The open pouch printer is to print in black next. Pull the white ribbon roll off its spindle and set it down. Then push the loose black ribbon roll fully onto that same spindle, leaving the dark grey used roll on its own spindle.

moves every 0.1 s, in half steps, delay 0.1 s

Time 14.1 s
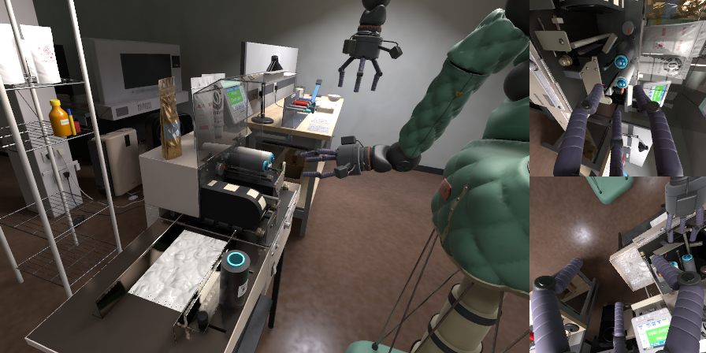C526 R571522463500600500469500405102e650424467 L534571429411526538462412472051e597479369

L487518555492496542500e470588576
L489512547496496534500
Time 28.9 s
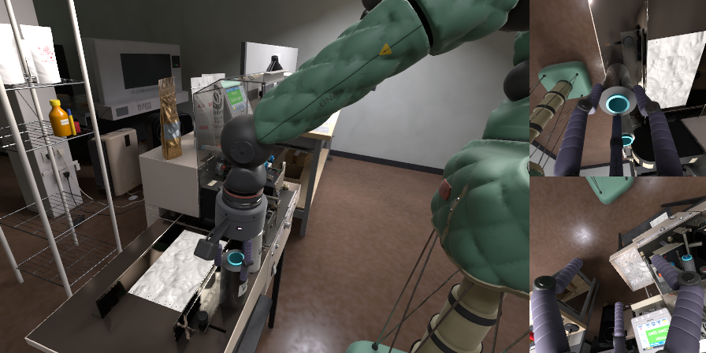C526 R570522463500600500469500405102e650424467 L491589346496600508400496497051e564476331

L504496502500500500490
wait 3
L502496500
hold
hold
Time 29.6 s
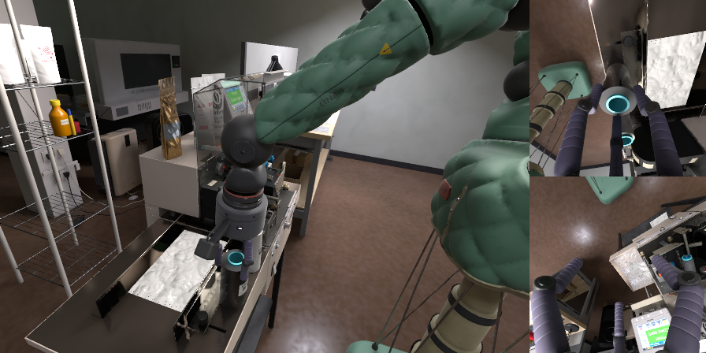C526 R570522463500600500469500405102e650424467 L491589346496600508400496498051e564476331

hold
L504488500
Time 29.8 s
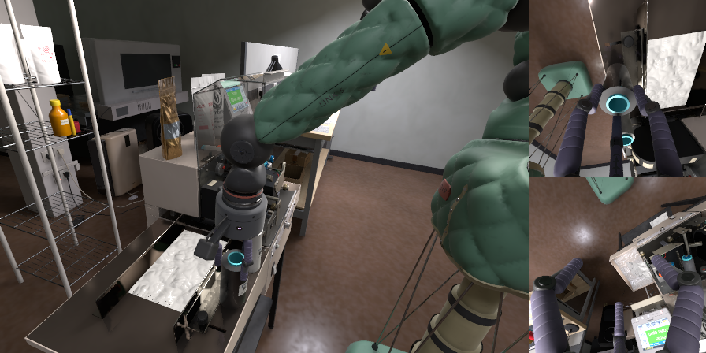C526 R570522463500600500469500405102e650424467 L491589346496600508400496498051e564476331

L506478500
L520464497500500500500
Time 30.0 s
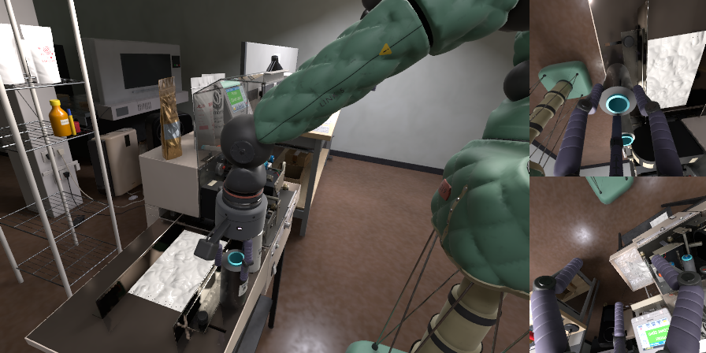C526 R570522463500600500469500405102e650424467 L492589346496600508400496498051e564475331

L538454496502500498500
L572454500508498502500
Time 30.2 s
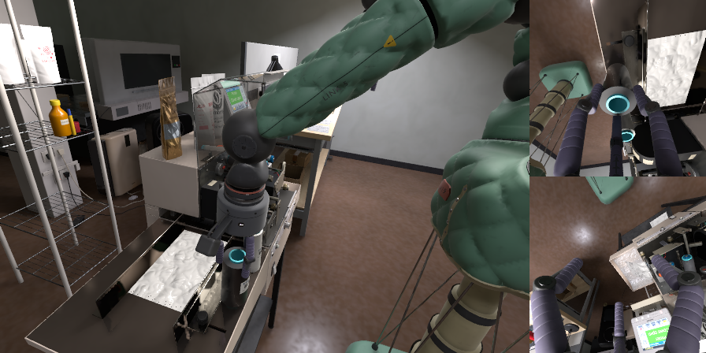C526 R570522463500600500469500405102e650424467 L494586346496600508400496498051e566472330

L604460508514494507500
L623466521519490517500
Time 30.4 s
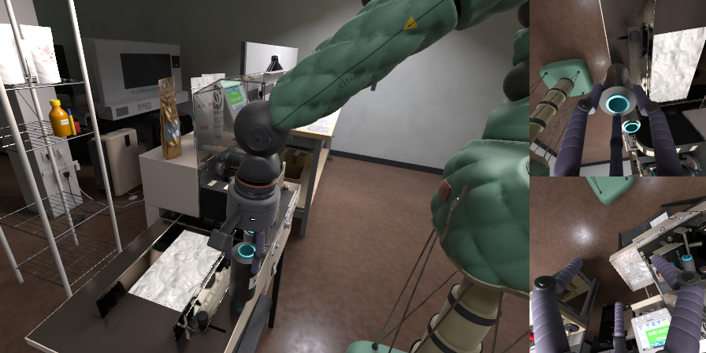C526 R570522463500600500469500405102e651424467 L500583346494599511400495496051e570465328

L630468537523488525500
L627468557522488533500
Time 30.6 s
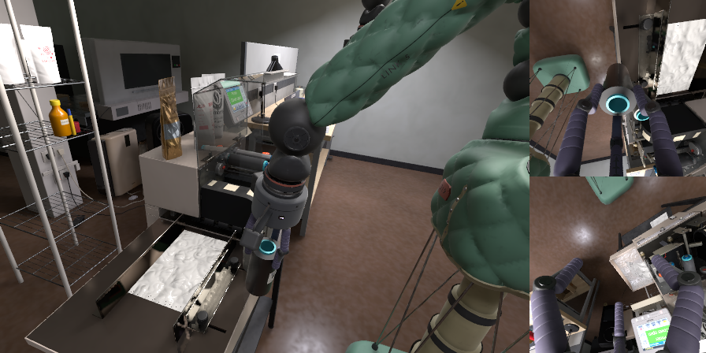C526 R571522463500600500469500405102e650424467 L510580348487598517401489493051e578457325

L616470570520488535500
L594474571516492533500
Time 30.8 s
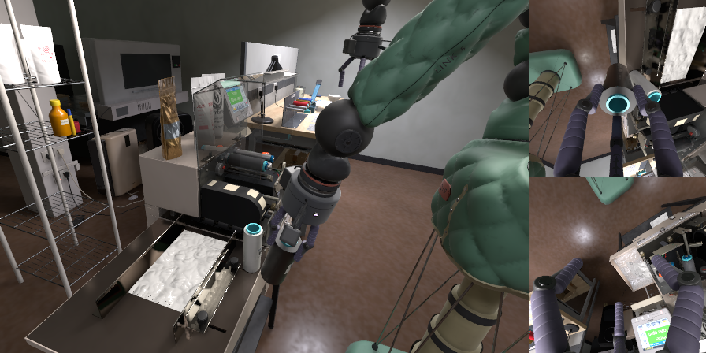C526 R571522463500600500469500405102e650424467 L518579352480596521402482489051e581454324

L571478564511494527500
L555482557509496523500e565494524
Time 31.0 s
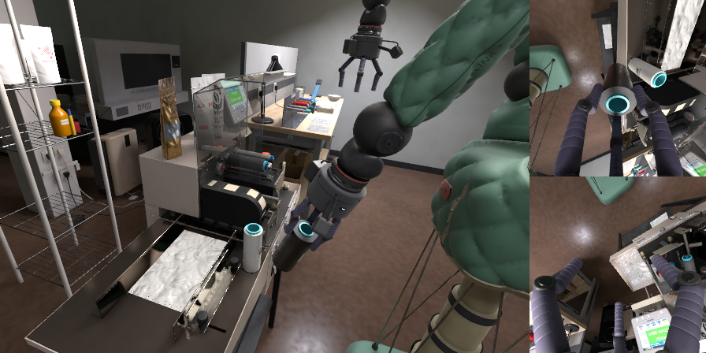C526 R571522463500600500469500405102e650424467 L526577359469592525405471486051e590448324

L547484555507496522500e581514528
L545484557507498522500e594526535
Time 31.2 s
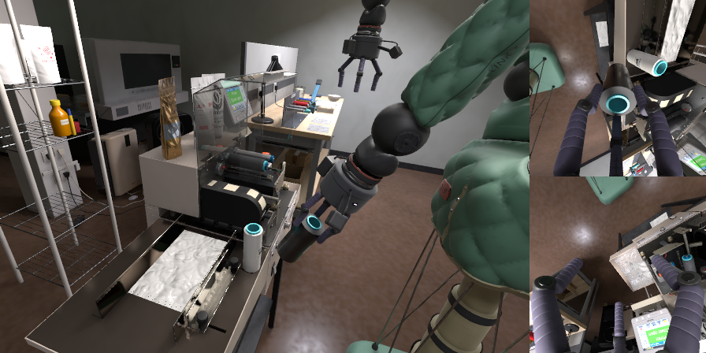C526 R570522463500600500469500405102e650424467 L530576363463589526407466484051e596448326

L541484558505500522500e602536536
L541486558505500520500e606544536
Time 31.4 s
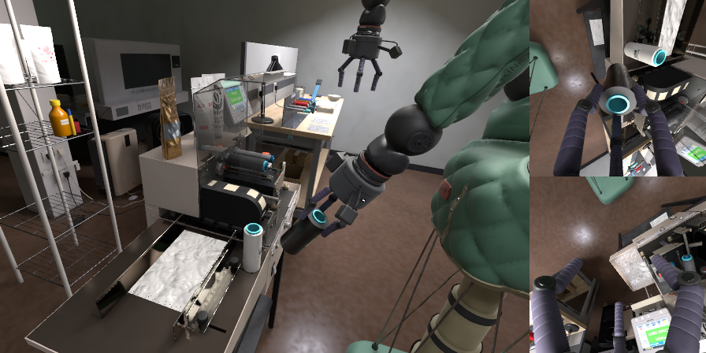C526 R570522463500600500469500405102e650424467 L533575367457586527410461483051e605450329

L539488560505500520500e602550534
L540488570505500524500e580538532
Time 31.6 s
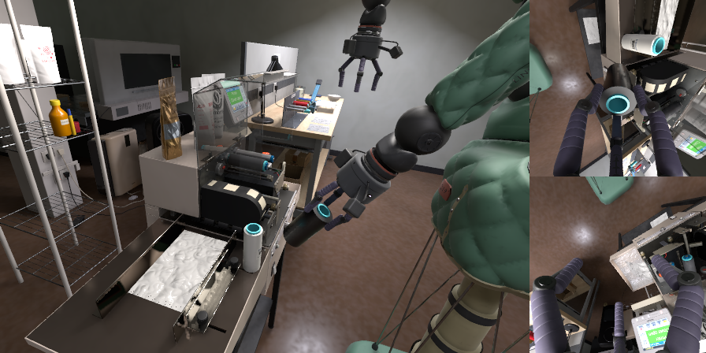C526 R571522463500600500469500405102e650424467 L536574372453583528412456482051e614454332

L543488590504502534500e542520530
L548486609504504542500e500506534
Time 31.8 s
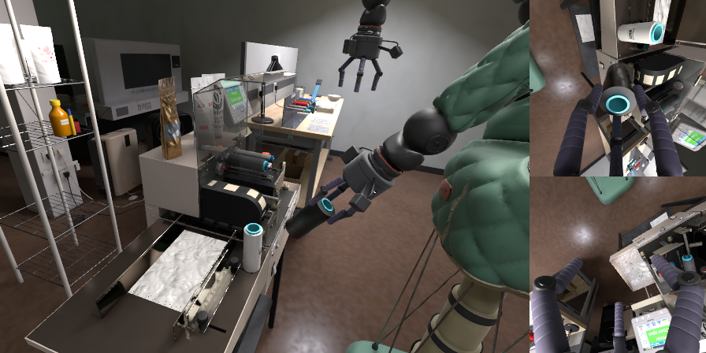C526 R571522463500600500469500405102e650424467 L538573378446579530416449482051e619456334

L550486621503506546500e470504544
L543486623503508548500e449510557
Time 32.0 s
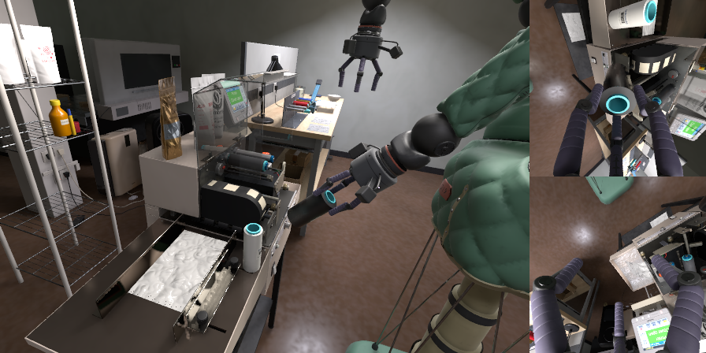C526 R571522463500600500469500405102e650424467 L541573385439573530421442482051e618456335

L534486620503510548500e432526574
L526490616503508550500e427538590
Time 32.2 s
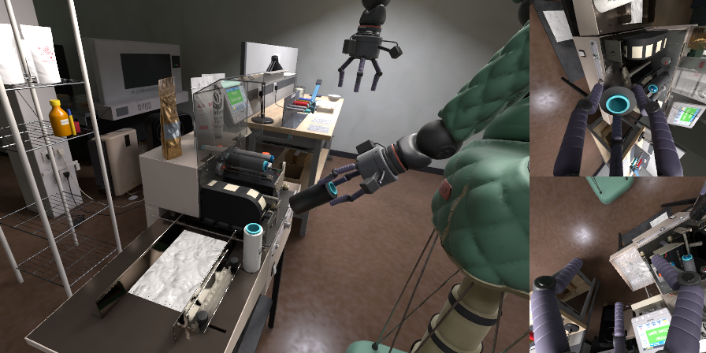C526 R570522463500600500469500405102e650424467 L545572398429562532431430484051e612458342

L518492609503508550500e426554602
L512496603503504550500e436568613
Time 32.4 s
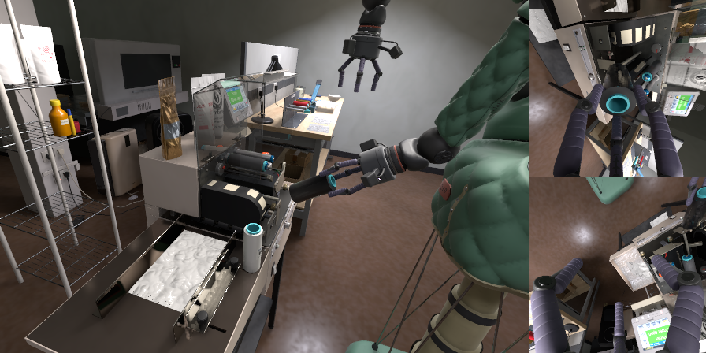C526 R570522463500600500469500405102e650424467 L546572407422552534441421485051e606461350

L507498599505502550500e448580615
L503502590505498550500e456588618
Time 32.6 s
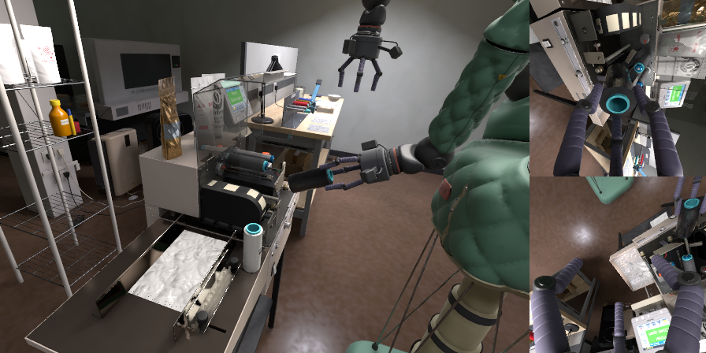C526 R570522463500600500469500405102e650424467 L547572413417544535449415485051e604463354

Re496504500 L499502584507496548500e460596616
L494508578509494547500e474602607
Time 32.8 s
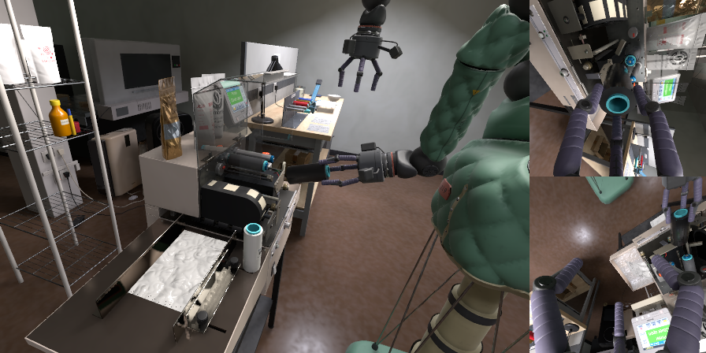C526 R571522463500600500469500405102e650424467 L546572422411528535464408483051e598474369

Re494502500 L486514577512492545500e487614597
L482518573512492541500
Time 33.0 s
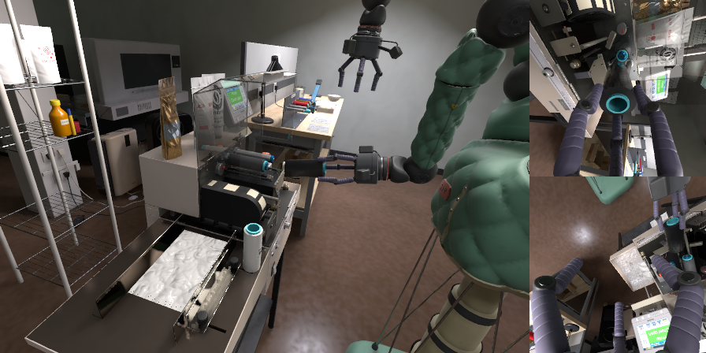C526 R571522463500600500469500405102e650424467 L545573429407516534476405479051e597482377

L483520561510494533500
L488516543509496523500
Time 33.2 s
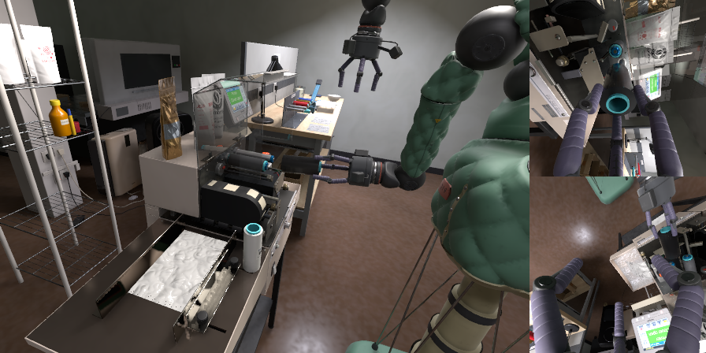C526 R571522463500600500469500405102e650424467 L544576434405505532486404476051e597491383

L493506524
hold
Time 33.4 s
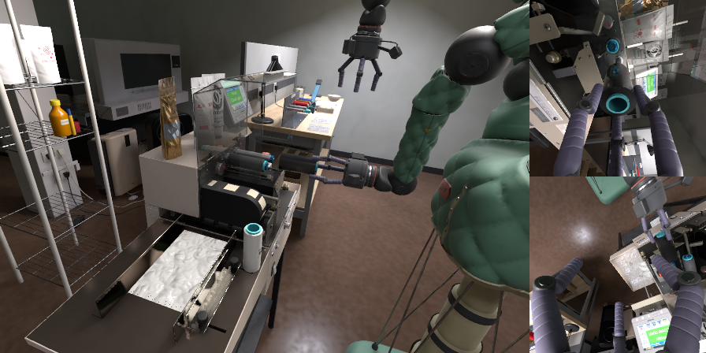C526 R571522463500600500469500405102e650424467 L543577437405501531490404475051e597494385

hold
L500496498
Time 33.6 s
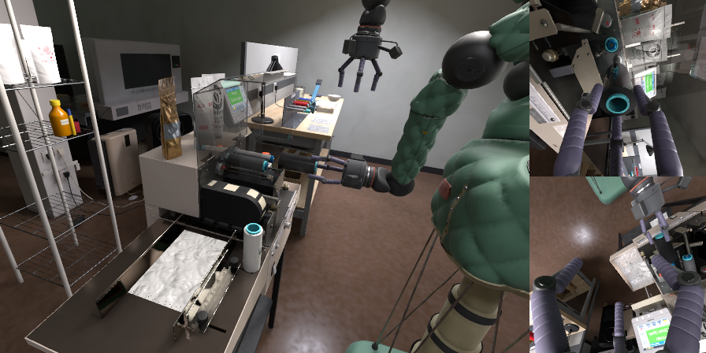C526 R571522463500600500469500405102e650424467 L543577438405500531491404474051e597496386

hold
hold
hold
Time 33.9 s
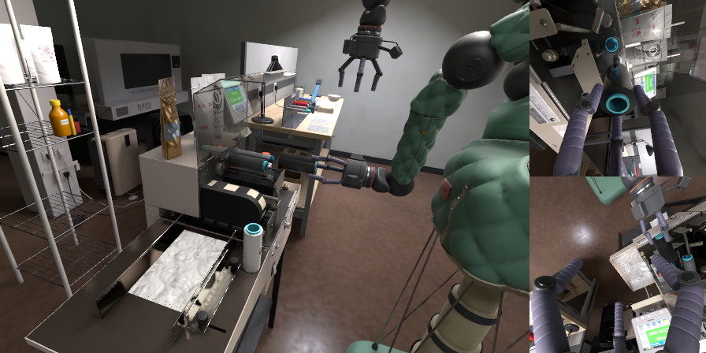C526 R571522463500600500469500405102e650424467 L542577438405500531491404474051e597496386

L500496496
L498496494
hold
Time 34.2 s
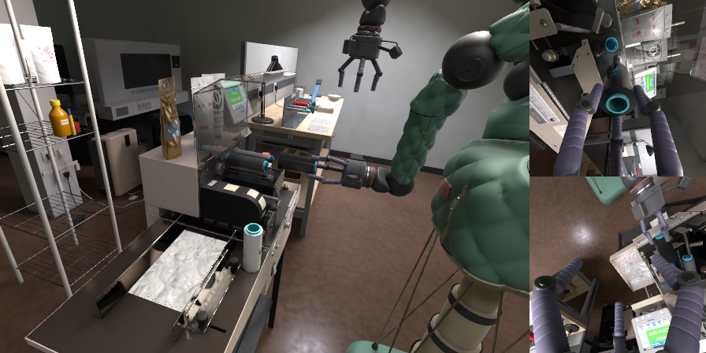C526 R571522463500600500469500405102e650424467 L542577438405500531491404474051e597496386

hold
hold
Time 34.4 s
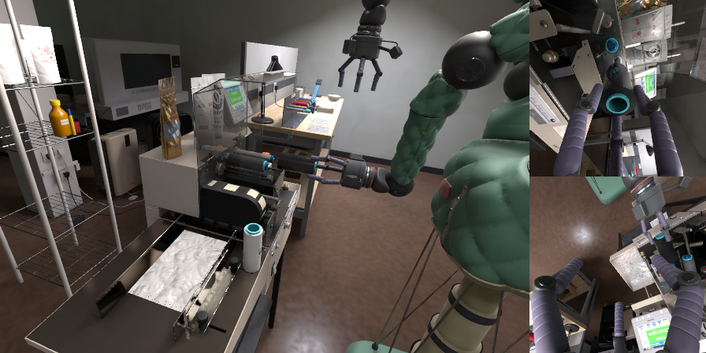C526 R571522463500600500469500405102e650424467 L542577437405500531491404474051e597496386

hold
L500496498
L496496500
L490496501502500504500
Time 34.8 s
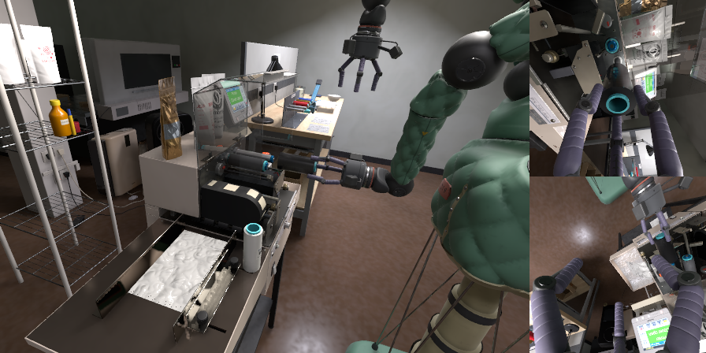C526 R571522463500600500469500405102e650424467 L542577437405500531491404474051e597496386

L484496503502502504500
L478496505
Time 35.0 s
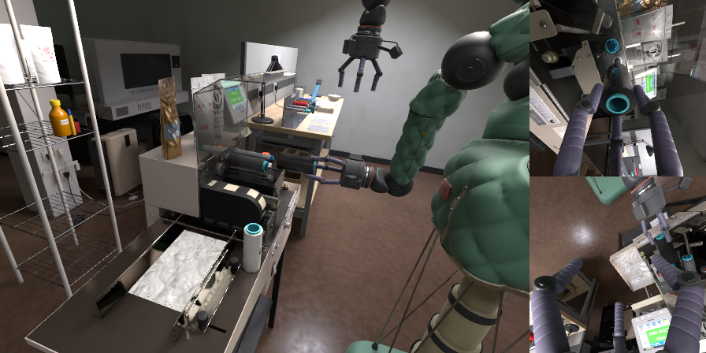C526 R571522463500600500469500405102e650424467 L541577438405499531492404474051e596497385

L471496508
L461496510
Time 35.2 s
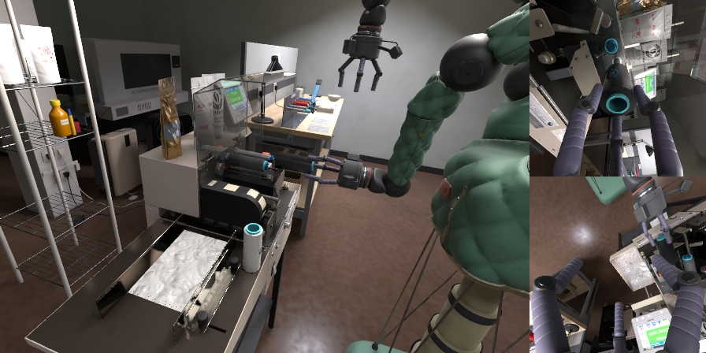C526 R571522463500600500469500405102e650424467 L539577438405499532492404474051e595497385

L453496513
L439494519
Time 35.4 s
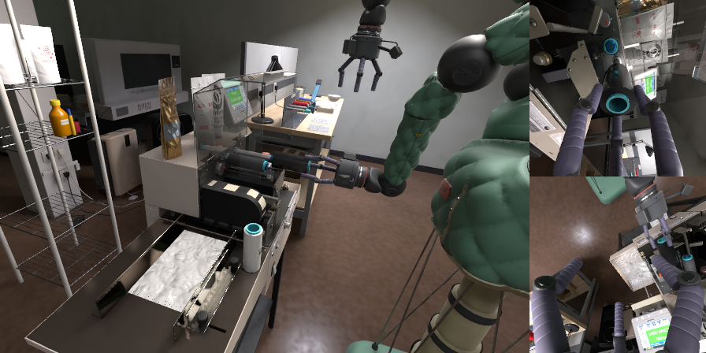C526 R571522463500600500469500405102e650424467 L537577439405499532492404474051e595497385

L427494522500502500500
L418494526498502498500
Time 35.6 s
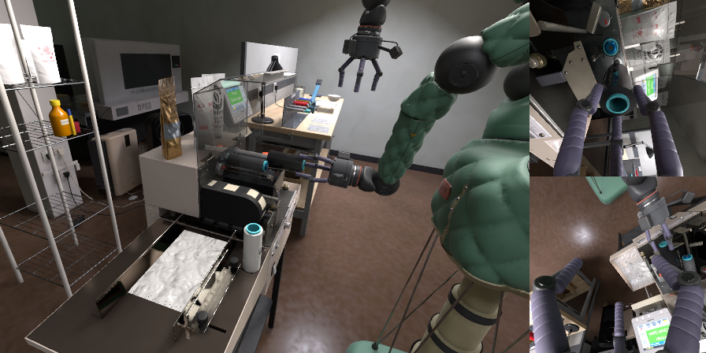C526 R571522463500600500469500405102e650424467 L532577440405499532492404473051e593498385

L416494525498504494500
L423494524498506494500
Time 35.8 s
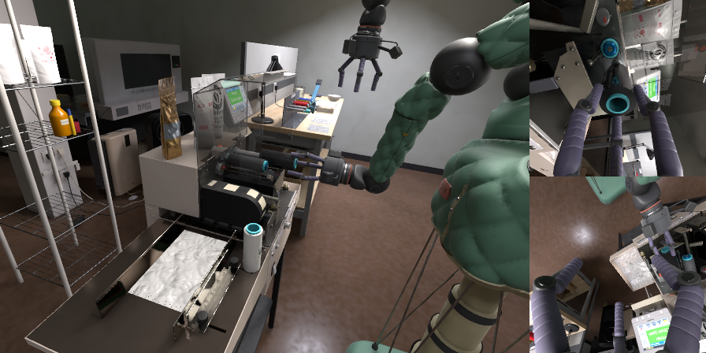C526 R571522463500600500469500405102e650424467 L525577443405499532492404474051e591499385

L429494522498506494500
L441496517
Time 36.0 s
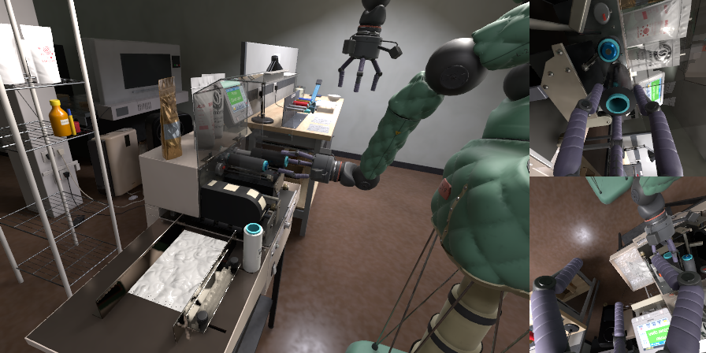C526 R571522463500600500469500405102e650424467 L517577445406502534489404475051e588499384

L449496515
L459496512
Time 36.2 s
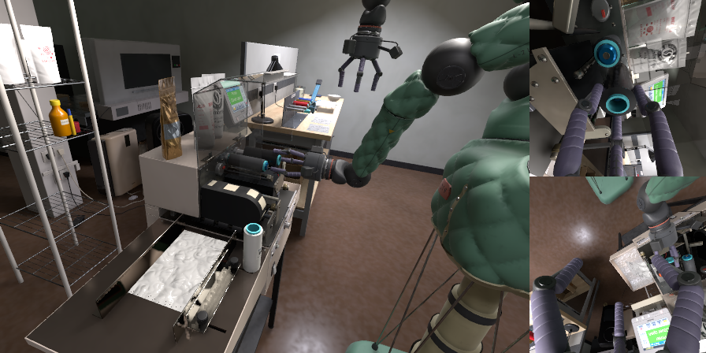C526 R571522463500600500469500405102e650424467 L512577447406503535488404475051e586500384

L467494510
L478494507
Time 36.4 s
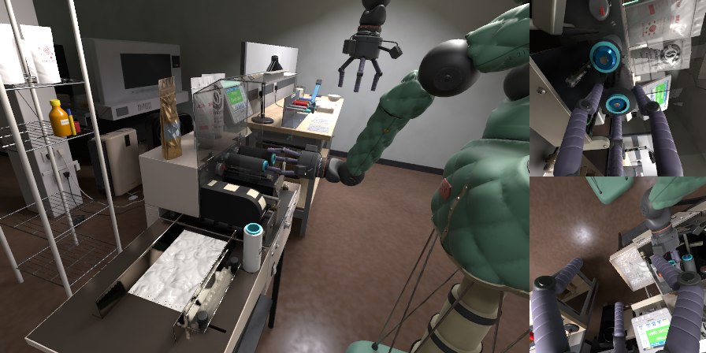C526 R571522463500600500469500405102e650424467 L509577448406503535487404475051e585501385

L482494505
hold
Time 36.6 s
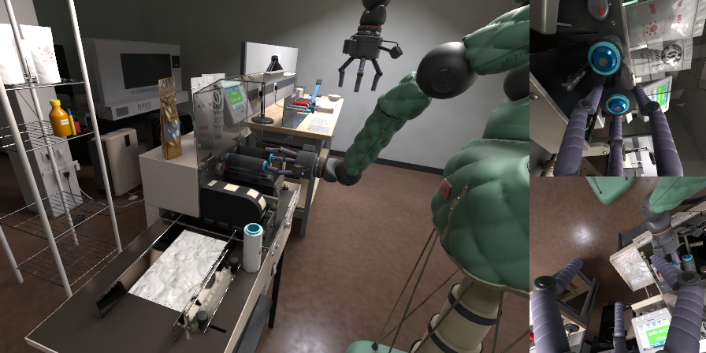C526 R571522463500600500469500405102e650424467 L508577448406503535488404475051e585501385

hold
hold
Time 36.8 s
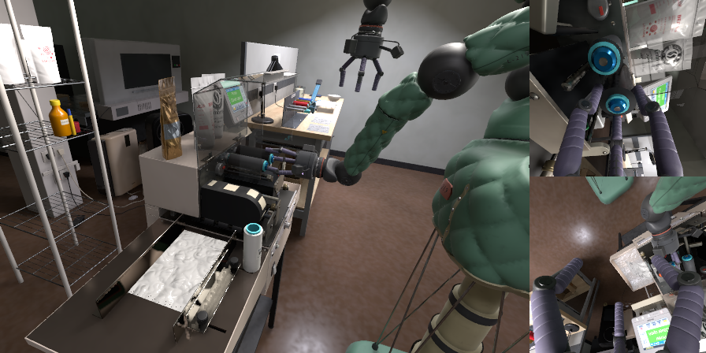C526 R571521463500600500469500405102e650424467 L508577448406503535488404475051e585501385

hold
hold
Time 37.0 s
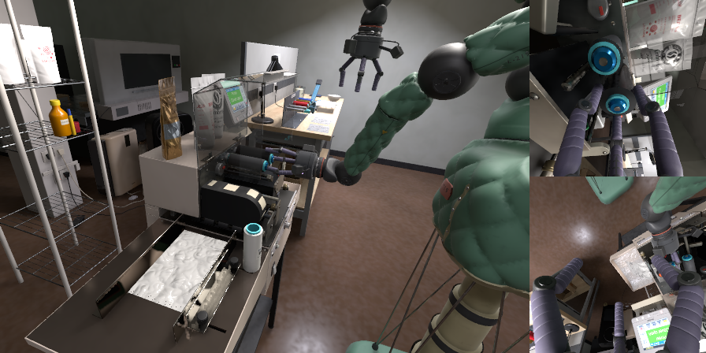C526 R571522463500600500469500405102e650424467 L508577448406503535488404475051e585501385

L488494501
L494494500
L498494498
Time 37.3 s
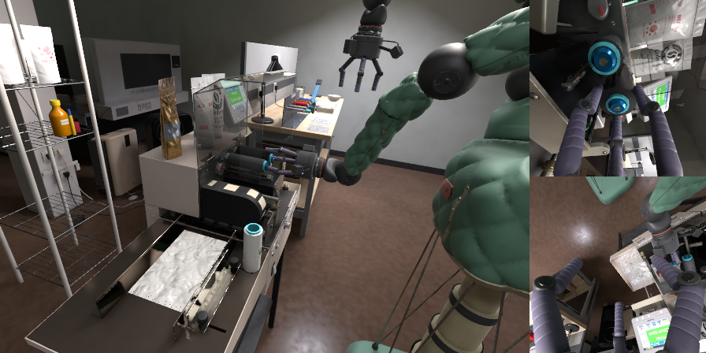C526 R571522463500600500469500405102e650424467 L508577448406503535488404475051e585501385

L504494498
L504494496
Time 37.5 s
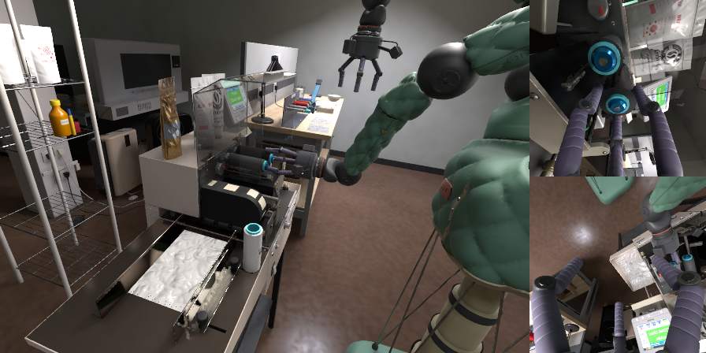C526 R570522463500600500469500405102e650424467 L508577448406503535488404475051e585501385

hold
hold
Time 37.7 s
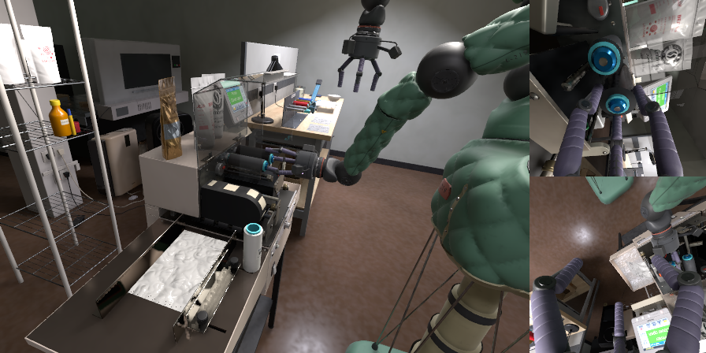C526 R570522463500600500469500405102e650424467 L508577448406503535488404475051e585501385

hold
R502496498
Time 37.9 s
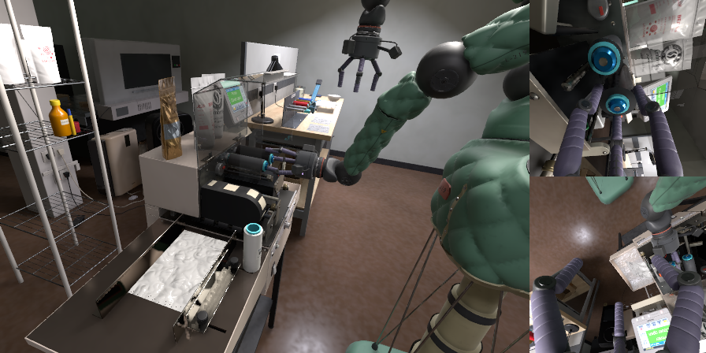C526 R570522463500600500469500405102e650424467 L508577448406503535488404475051e585501385

L504494498500502498510
L504494498500502498509
hold
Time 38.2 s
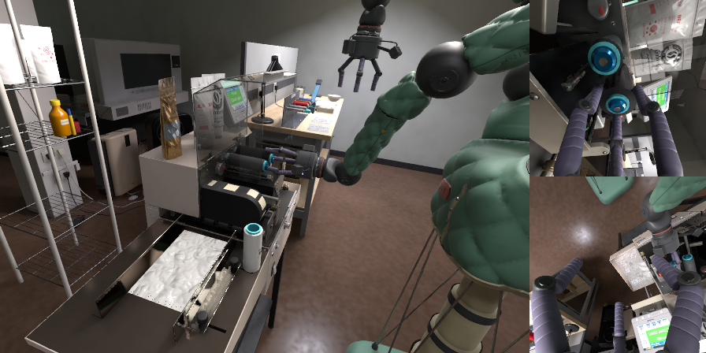C526 R570522464500600500469500405102e650424467 L508577448406503535488404475052e586500385

R504496496 L504496496
L504500496
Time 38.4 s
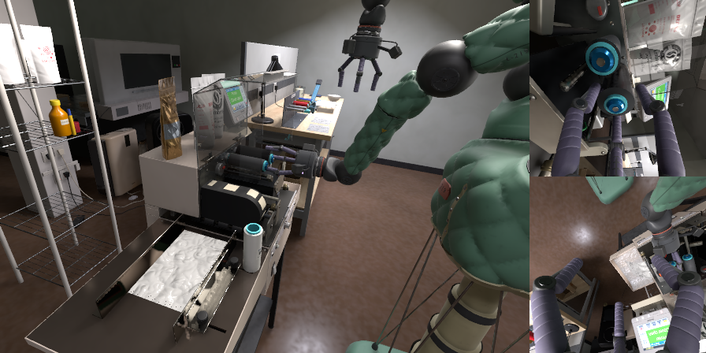C526 R571522463500600500469500405102e650424467 L509576448406503535487404475062e586500385

L506498494
L516498493
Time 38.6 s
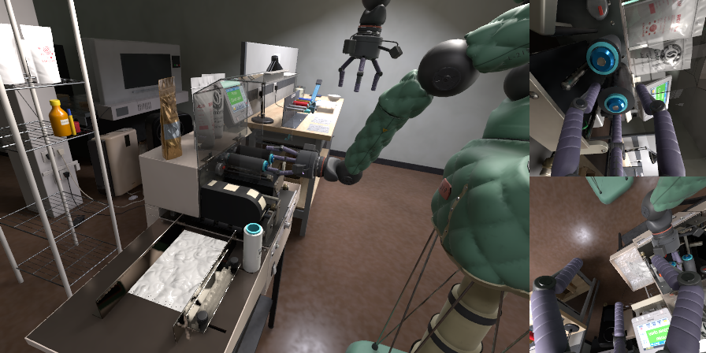C526 R571522463500600500469500405102e650424467 L509577448406504535487404476061e586500385

L533498488
L549496483
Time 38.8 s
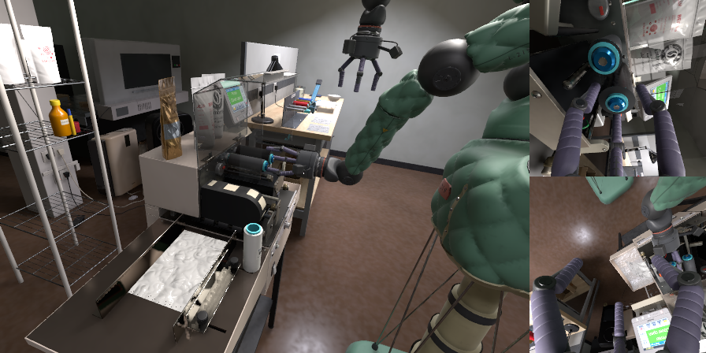C526 R571522463500600500469500405102e650424467 L509577448407504535487404476061e586500384

L567494476
L584490469500500500510
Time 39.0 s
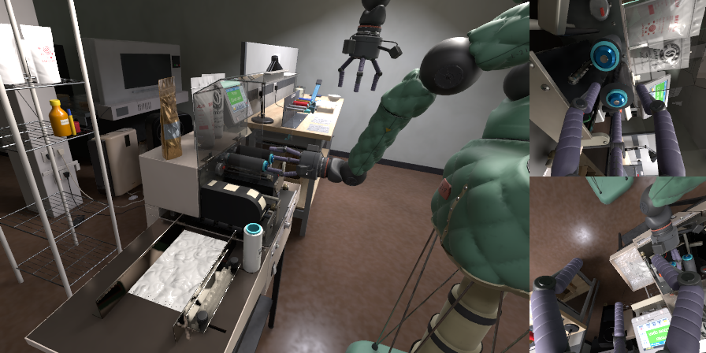C526 R571522463500600500469500405102e650424467 L514577446407504535487404476061e587498384

L594480461
L600472457500498500519
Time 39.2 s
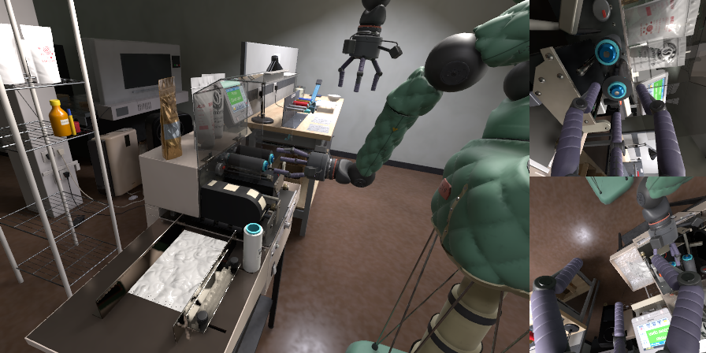C526 R571522463500600500469500405102e650424467 L521576444407504536486404476061e589495383

L597466455
L588464459
